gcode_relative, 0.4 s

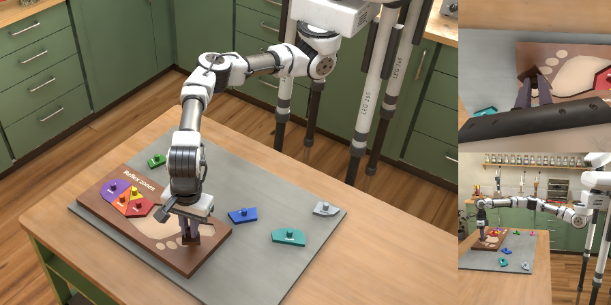R 887 49 98, 0 1 -100, 27 -96 -1, 14. Base. Camera 1407 553 1000, -59 -44 -67, -60 80 1

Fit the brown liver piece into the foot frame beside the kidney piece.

G91 G1 X11.8 Y-99.0 Z-1.2 A-0.3 B-0.2 C28.1 S0.0
